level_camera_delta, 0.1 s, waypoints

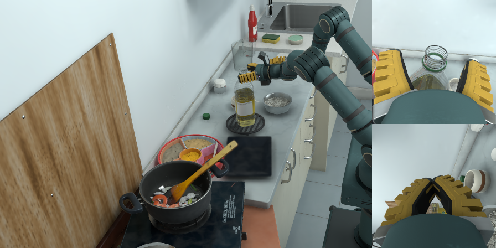R 288 1025 2001, -99 0 13, 3 97 25, 0. L 143 940 1790, -87 19 46, 47 0 88, 75. Camera 1212, -6 55 84, 99 12 0

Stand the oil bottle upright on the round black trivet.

R500500500500501500501 L512497494500500500499
